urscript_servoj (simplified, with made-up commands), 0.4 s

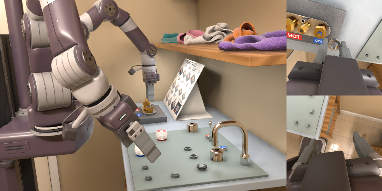R joints 68 5 17 127 50 46 -134, 276 -393 187, 50 23 -83, 43 -90 1, 94. L joints 26 15 32 93 1 42 -23, 402 353 126, -1 -2 -100, 6 -100 2, 33. Torso joints 709. Base. Camera 230 -970 423, 10 97 -21, 99 -12 -6
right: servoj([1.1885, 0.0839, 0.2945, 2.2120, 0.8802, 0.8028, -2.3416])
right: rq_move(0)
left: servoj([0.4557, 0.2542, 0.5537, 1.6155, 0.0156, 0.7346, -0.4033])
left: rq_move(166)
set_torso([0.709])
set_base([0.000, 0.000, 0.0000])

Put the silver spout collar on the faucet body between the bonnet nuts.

right: servoj([1.1879, 0.0838, 0.2945, 2.2121, 0.8803, 0.8014, -2.3410])
left: servoj([0.6401, 0.4126, 0.5006, 1.4481, -0.0012, 0.7911, -0.6079])
left: rq_move(198)
